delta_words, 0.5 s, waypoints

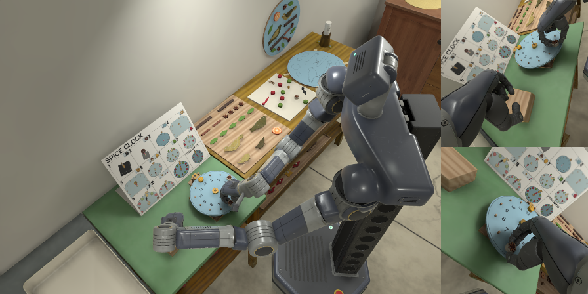R -39 1235 713, 0 100 0, -81 0 59, 20, tips 15 29 124, 24 64 125, 6 64 125, -10 40 66, -21 39 59. L -216 1139 540, 0 100 0, 6 0 -100, 9, tips 17 -30 106, 18 -64 108, 7 -44 74, -10 -40 66, -21 -39 60. Base. Camera 1296, -5 77 63, 100 7 0

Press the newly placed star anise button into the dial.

R right 1 cw 2 open 1t500499500i500499500m500502500r500500500l500500499 L right 0 tipaway 0 open 1t500500500i500500500m500500500r500500500l500500500 B500500500
